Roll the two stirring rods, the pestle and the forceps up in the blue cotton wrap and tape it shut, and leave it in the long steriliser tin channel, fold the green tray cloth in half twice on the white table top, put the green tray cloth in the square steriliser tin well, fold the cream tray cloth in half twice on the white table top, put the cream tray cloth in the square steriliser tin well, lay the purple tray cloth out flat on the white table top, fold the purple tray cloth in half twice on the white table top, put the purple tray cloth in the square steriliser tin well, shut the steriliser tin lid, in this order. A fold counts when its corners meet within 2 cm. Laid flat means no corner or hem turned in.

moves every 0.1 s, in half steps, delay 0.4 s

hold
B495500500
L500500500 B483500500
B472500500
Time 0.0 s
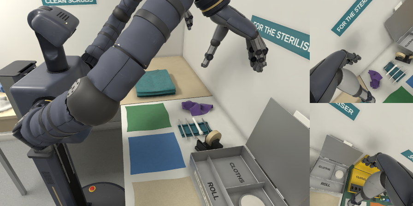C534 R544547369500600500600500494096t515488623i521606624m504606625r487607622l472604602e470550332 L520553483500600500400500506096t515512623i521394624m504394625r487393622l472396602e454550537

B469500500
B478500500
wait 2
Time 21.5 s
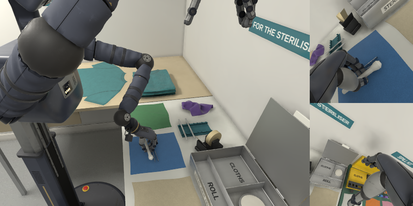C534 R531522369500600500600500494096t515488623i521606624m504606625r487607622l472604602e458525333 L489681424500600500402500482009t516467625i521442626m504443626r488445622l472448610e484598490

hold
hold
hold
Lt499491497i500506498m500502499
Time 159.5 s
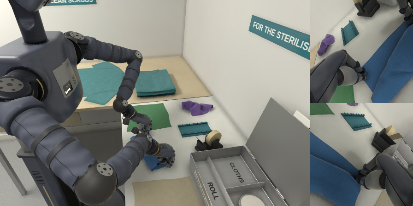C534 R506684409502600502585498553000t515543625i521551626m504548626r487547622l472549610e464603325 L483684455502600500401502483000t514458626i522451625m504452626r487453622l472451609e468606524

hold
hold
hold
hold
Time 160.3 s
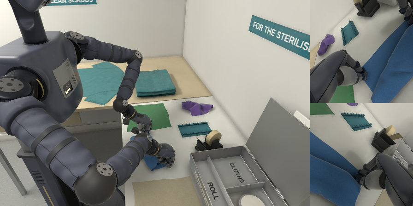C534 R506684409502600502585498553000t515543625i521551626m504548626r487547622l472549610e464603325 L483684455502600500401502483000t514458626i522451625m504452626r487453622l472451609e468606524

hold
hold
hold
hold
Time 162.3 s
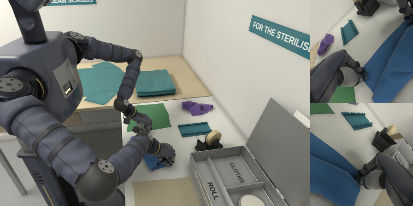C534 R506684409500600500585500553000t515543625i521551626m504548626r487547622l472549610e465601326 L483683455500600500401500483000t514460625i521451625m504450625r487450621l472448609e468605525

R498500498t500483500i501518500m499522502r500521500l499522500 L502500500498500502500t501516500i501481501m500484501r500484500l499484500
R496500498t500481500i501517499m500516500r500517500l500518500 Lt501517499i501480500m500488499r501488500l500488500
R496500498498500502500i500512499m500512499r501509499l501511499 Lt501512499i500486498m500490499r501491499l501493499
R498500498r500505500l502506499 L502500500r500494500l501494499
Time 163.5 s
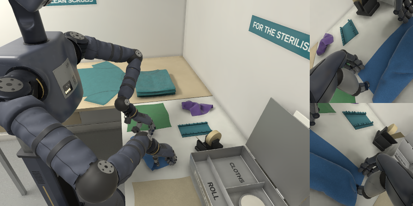C534 R505684409499600499585501553033t515523624i521570625m504570625r487571622l473573609e465601326 L484684455499600499401499483033t515478624i521429625m504430625r487429622l472427609e468604525

hold
hold
hold
hold
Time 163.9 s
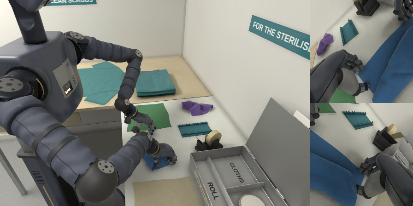C534 R505684409499600499585501553033t515523624i521570625m504570625r487571622l473574609e465601326 L484684455499600499401499483034t515478624i521429625m504429625r487429622l472427609e468604525

hold
R500502500 L500502500
R500504500 L500506500
R500504500 L500508500
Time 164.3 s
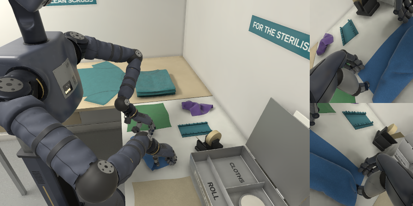C534 R505684409499600499585501553033t515523624i521570625m504570625r487571622l473574609e465601326 L484684455499600499401499483034t515478624i521429625m504429625r487429622l472427609e468604525

R500506500 L500506500
hold
hold
Ri500501500
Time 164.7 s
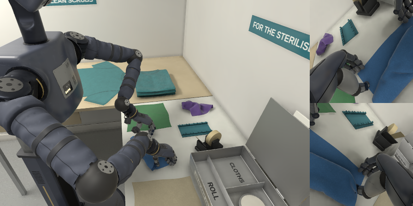C534 R505684409499600499585501553033t515523624i521570625m504570625r487571622l473574609e464601326 L484684455499600500401499483034t515478624i521429625m504429625r487429622l472427609e468605525

Lt500499500
Ri500502500 Li501500500
hold
R500504500500500500500t500504500i500499501m500497501r500496500l500497500 Lt500497500i500503500m500503500r500504500l500504500
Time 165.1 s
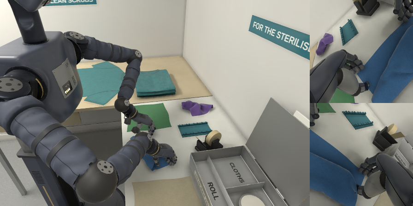C534 R505684409499600500585501553032t515523624i521570625m504570625r487571622l473574609e464602326 L484684455500600499401500483033t515478624i521429625m504429625r487429622l472427609e467605525

Rt500505500i500491500m500496500r500494500l500490500 Lt500495500i500509500m500509500r500505500l500505500
Rt500505500i500494500m500495500l500495500 Li500504500m500504500r500505500l500505500
Rt500505500i500494500m500495500r500494500l500495500 Lt500496500i500505500m500504500r500505500l500505500
Rt500505500i500497500m500495500l500497500 Lt500496500i500503500m500503500r500505500l500505500
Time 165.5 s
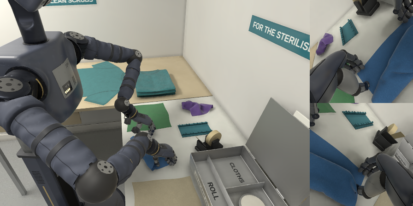C534 R505684409499600500585501553033t515523624i521570625m504570625r487571622l473574609e464602326 L484684455500600499401500483033t515477624i521429625m504429625r487429622l472427609e467605525

Lt500496500
Rt501503499m500499499r500495500l500494500 Lt500496500
Rt501508498i500496499m501498499r500494500l500494500 Lt500497499i500501500r500505500l501505500
Rt501511497i500494498m501497499 Lt500493498i500504499m500501499
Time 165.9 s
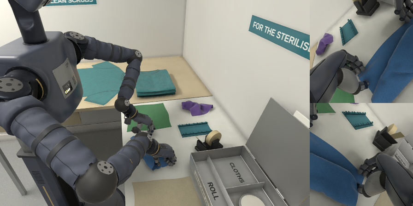C534 R505684409499600500585501553022t515527624i521564625m504565625r487565622l472567609e464602326 L484684455499600499401499483023t515473624i521435625m504435625r487435622l472433609e467605525

Lt501490497i500506498m500503499r500504500l500504500
hold
Ri500499500r500499500
Rt500499501l500499500 Lr500501500l500501500
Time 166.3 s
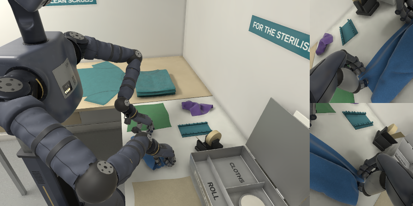C534 R505684409499600500585501553014t515532624i521561625m504562625r487559622l472560609e464602326 L484684455499600499401499483016t515470624i521438625m504438625r487439622l472437609e467605525

Rt500497501i500501501 L500502500
Rt500496501m499500501r500499500 Lr500501500
Rt499496501l500499500 Lt500500501i500500501
Ri500502501r500499500
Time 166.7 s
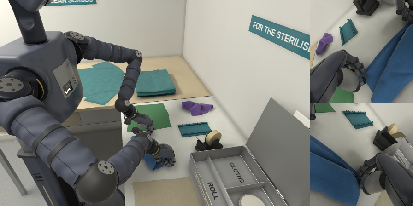C534 R505685409499600500585501553001t516541622i521556623m505559624r487556622l472558609e464602326 L484685455499600499401499483003t516460622i521444623m504441624r487443622l472441609e467605525

Rt500497501m500501501 Lt499501501m500500501r500501500l500501500
Rr500499500 Lt499502501r500502500l500502500
Rt500498501l500499500 Lt499503501
Li500499501r500502500l500502500
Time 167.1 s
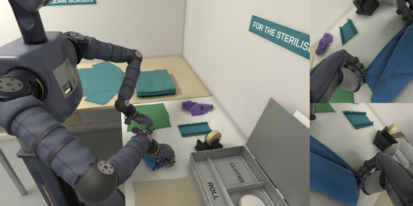C534 R505685409499600500585501553005t516538623i521556624m504558624r487555622l472557609e464602326 L484685455499600499401499483002t516460622i521444623m504442624r487444622l472442609e467605525

Lt500502501
Lt500503501m500500501
hold
Rr500499500 Lr500501500l501501500
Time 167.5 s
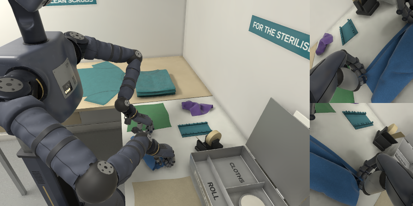C534 R505685409500600500585501553007t515536623i521557624m504559625r487554622l472556609e464602326 L484685455499600499401499483003t515462623i521444624m504442624r487445622l472443609e467605525

hold
hold
hold
hold
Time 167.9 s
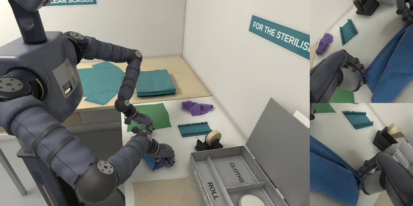C534 R505685409499600500585501553007t515536624i521557625m504559625r487554622l472556609e464602326 L484685455499600499401499483005t515463624i521444625m504442625r487447622l472445609e468605525

hold
hold
hold
hold
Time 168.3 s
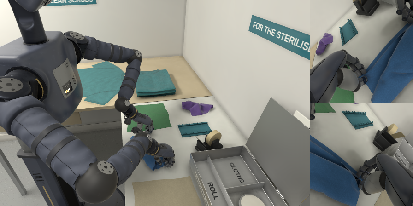C534 R505685409499600500585501553007t515536624i521557625m504559625r487553622l472556609e464602326 L484685455499600499401499483005t515464624i521444625m504443625r487447622l473446609e468605525

hold
hold
hold
hold
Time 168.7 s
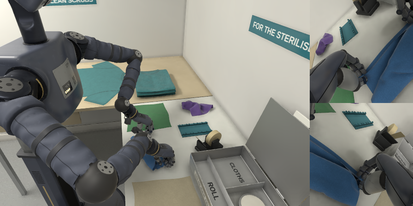C534 R505685409499600500585501553007t515536624i521557625m504559625r487553622l472556609e464602326 L484685455499600499401499483005t515464624i521444625m504443625r487448622l473446609e468605525

hold
hold
hold
hold
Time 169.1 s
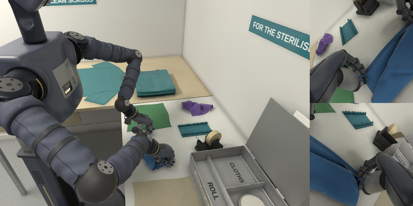C534 R505685409499600500585501553007t515536624i521557625m504559625r487553622l472556609e464602326 L484685455499600499401499483005t515464624i521444625m504443625r487448622l473446609e468605525

hold
hold
hold
hold
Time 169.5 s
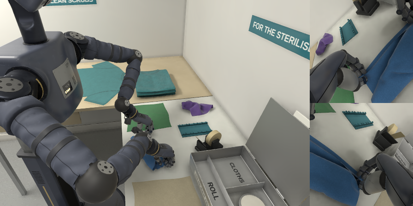C534 R505685409499600500585501553007t515536624i521557625m504559625r487553622l472556609e464602326 L484685455499600499401499483005t515464624i521444625m504443625r487448622l473446609e468605525

hold
hold
hold
hold
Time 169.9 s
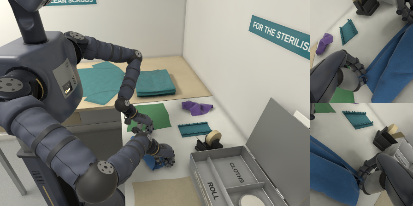C534 R505685409499600500585501553007t515536624i521557625m504559625r487553622l472556609e464602326 L484685455499600499401499483005t515464624i521444625m504443625r487448622l473446609e468605525

hold
hold
hold
hold
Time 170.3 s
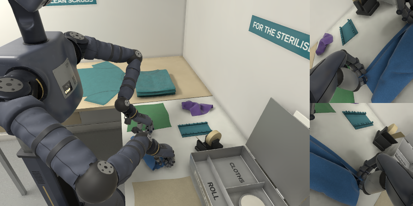C534 R505685409499600500585501553007t515536624i521557625m504559625r487553622l472556609e464602326 L484685455499600499401499483005t515464624i521444625m504443625r487448622l473446609e468605525

hold
hold
hold
hold
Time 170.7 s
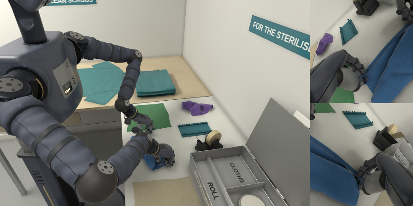C534 R505685409499600500585501553007t515536624i521557625m504559625r487553622l472556609e464602326 L484685455499600499401499483005t515464624i521444625m504443625r487448622l473446609e468605525

hold
hold
hold
hold
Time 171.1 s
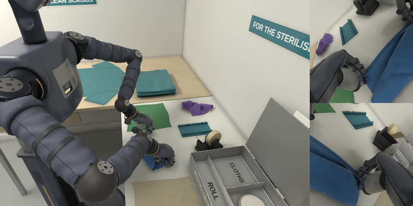C534 R505685409499600500585501553007t515536624i521557625m504559625r487553622l472556609e464602326 L484685455499600499401499483005t515464624i521444625m504443625r487448622l473446609e468605525

hold
hold
hold
hold
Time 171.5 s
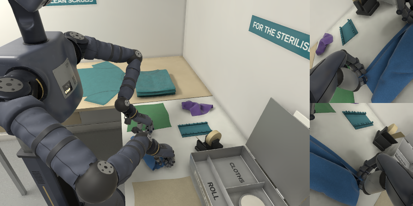C534 R505685409499600500585501553007t515536624i521557625m504559625r487553622l472556609e464602326 L484685455499600499401499483005t515464624i521444625m504443625r487448622l473446609e468605525

hold
hold
hold
hold
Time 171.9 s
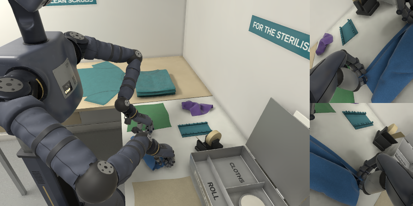C534 R505685409499600500585501553007t515536624i521557625m504559625r487553622l472556609e464602326 L484685455499600499401499483005t515464624i521444625m504443625r487448622l473446609e468605525

hold
hold
hold
Rt500501500i500499500m500499500 Lt500499500i500500501m500501500
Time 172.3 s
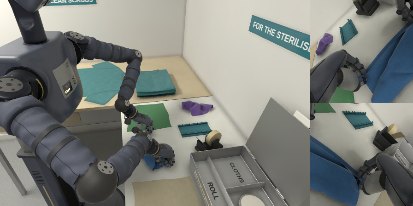C534 R505685409499600500585501553007t515536624i521557625m504559625r487553622l472556609e464602326 L484685455499600499401499483005t515464624i521444625m504443625r487448622l473446609e468605525

Rt500505499i500497500m500498500 Lt500495499i500502500m500502500
Rt500506498i500497499 Lt500494498i500503499
Rt500506498i500497499l501499500 Lt500494499i500503499m500502500r500501500l500501500
Rm500498500r500499500l501498500 Lt500496499
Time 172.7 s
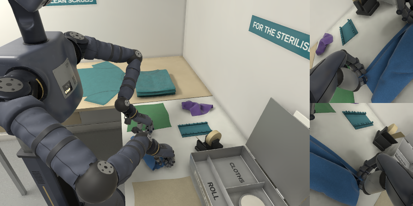C534 R505685409499600500585501553007t515536624i521557625m504559625r487553622l472556609e464602326 L484685455499600499401499483005t515464624i521444625m504443625r487448622l473446609e468605525

Ri500498500m500499500
Lt500496499m500502500r500501500l500501500
Li500503499r500501500
Rt501503499
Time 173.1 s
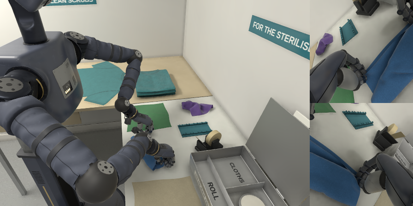C534 R505685409499600500585501553000t515541622i521554624m504556624r487553622l472555609e464602326 L484685455499600499401499483000t516460623i521446624m504444625r487448622l473446609e468605525

Rr500499500 Lt500495498r500501500l500501500
Lm500501500
Lr500501500
hold
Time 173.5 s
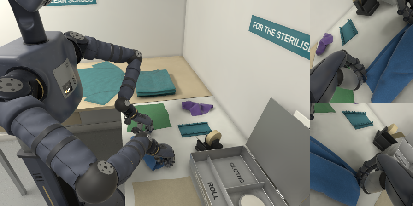C534 R505685409500600500585501553000t515541622i521554624m504555624r487552622l473554609e464602326 L484685455499600499401499483000t516460623i521446625m504446625r487449622l473447609e468605525

hold
hold
hold
hold
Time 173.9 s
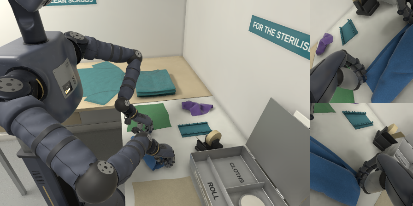C534 R505685409500600500585501553000t515541622i521554624m504555624r487551622l473554609e464602326 L484685455499600499401499483000t515459623i521446625m504447624r487450622l473448609e468605525

hold
hold
hold
hold
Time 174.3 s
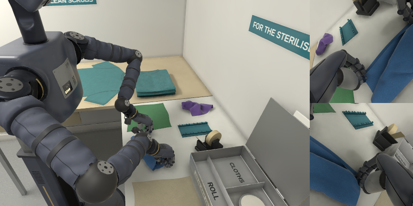C534 R505685409500600500585501553000t515541622i521554624m504555624r487551622l473554609e464602326 L484685455499600499401499483000t515459623i521446625m504447624r487450622l473448609e468605525

hold
hold
hold
hold
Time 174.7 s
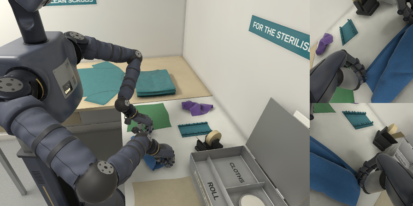C534 R505685409500600500585501553000t515541622i521554624m504555624r487551622l473554609e464602326 L484685455499600499401499483000t515459623i521446624m504447624r487450622l473448609e468605525

hold
L500502500
R500500500 L500500500
R500498500 L500498500
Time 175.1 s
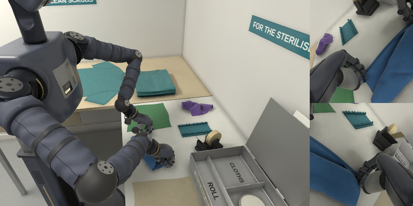C534 R505685409500600500585501553000t515541622i521554624m504555624r487551622l473554609e464602326 L484685455499600499401499483000t515459623i521446625m504447624r487450622l473448609e468605525

R500496500 L500496500
R502494500 L502494500502500498500
R502492500502502498500 L504494502502502498500
R504494500 L508494501
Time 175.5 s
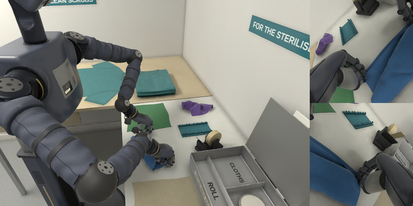C534 R505685409499600500585501553000t515541622i521554625m504555624r487551622l473554609e464602326 L484685455499600499401499483000t515459623i521446625m504447625r487450622l473448609e468605525

R504496500500502500500 L510496503500504500500
R506496501 L513496505
R506496501500502500500 L513496505500504500500
R506496501 L512496503500504500500
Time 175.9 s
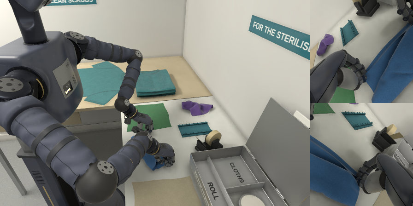C534 R506683409500600500585500552000t515541622i521554625m504555624r487551622l473554609e464602325 L484684455500600500401500484000t515459623i521446625m504447625r487450622l473448609e468605525

R504496500500502500500 L512498503500506500500
R504496500500502500500 L512498503
R504498502500502500500 L510498503500504500500e502488504
L506498503e504490500
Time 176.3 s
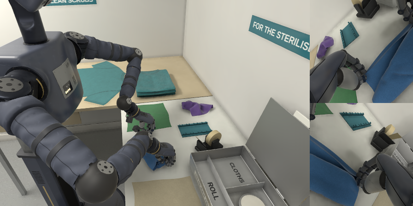C534 R507683409500600500586500551000t515541622i521554625m504555624r487551622l473554609e464601325 L487683456500600500401500486000t515459623i521446625m504447625r487450622l473448609e468603526

hold
hold
hold
hold
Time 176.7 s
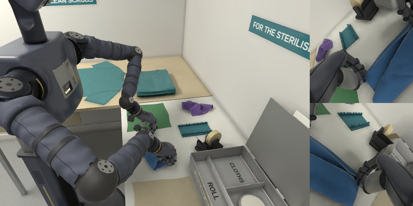C534 R508682409500600500587500550000t515541622i521554625m504555624r487551622l473554609e465601326 L489682456500600500401500490000t515459623i521446625m504447625r487450622l473448609e468601527

hold
hold
hold
hold
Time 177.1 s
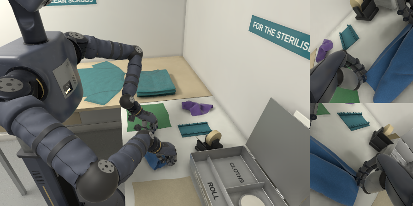C534 R508682409500600500587500550000t515541622i521554625m504555624r487551622l473554609e465601326 L490682456500600500401500490000t515459623i521446625m504447625r487450622l473448609e468600527

hold
hold
R504500500500504500500 L508500501500502500500
R508500497500506500500 L518500500500504500500
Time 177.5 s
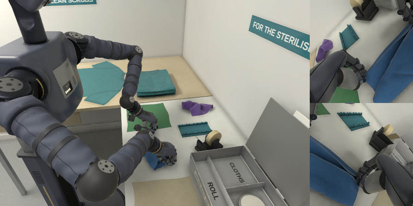C534 R508682409500600500587500550000t515541622i521554625m504555624r487551622l473554609e465601326 L490682456500600500401500490000t515459623i521446625m504447625r487450622l473448609e468600527

R508500497500506500500 L524500502500506500500
R508500497500506500500 L522500502498508500500
R508500497500508500500 L522500502500506500500
R510500499500508500500 L522500502500506500500
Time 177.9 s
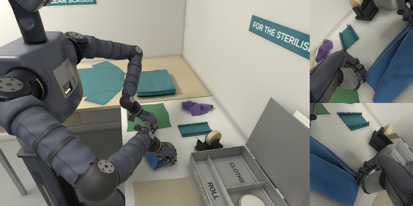C534 R508682409500600500587500549000t515541622i521554625m504555624r487551622l473554609e465601326 L490682456500600500400500491000t515459623i521446625m504447625r487450622l473448609e468600528

R510500499500506500500 L522500500500506500500
R508500497500506500500 L522500502500506500500
R508500497500508500500 L522500500500506500500e506488499
R508500497500508500500 L522500502500506498500e506486499
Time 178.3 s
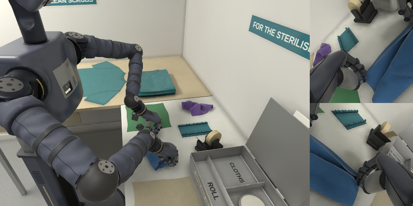C534 R510682409500600500590500544000t515541622i521554625m504555624r487551622l473554609e465602326 L495682457500600500400500495000t515459623i521446625m504447625r487450622l473448609e468598528

R508502497500506500500 L522500502500506498500
R510502497500506500500 L522500502500506500500
R510500497500508500500 L522500500500506500500
R508500497500508498500 L522500500500506500500
